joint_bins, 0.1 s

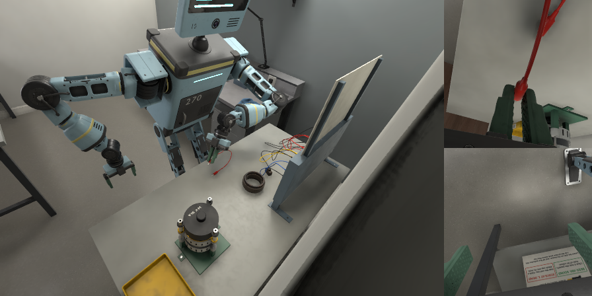R joints 85 108 -147 129 -164 32 -118, 31 -448 718, -1 2 -100, 0 100 2, 110. L joints 89 14 -100 120 43 -60 40, 314 -110 860, 15 -55 -82, 96 26 0, 11. Torso joints 449. Base. Camera 813 -608 1563, -50 56 -66, 70 71 9

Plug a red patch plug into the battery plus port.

128 128 128 128 128 128 128 255 133 123 138 136 131 107 149 1 128 128 128 128
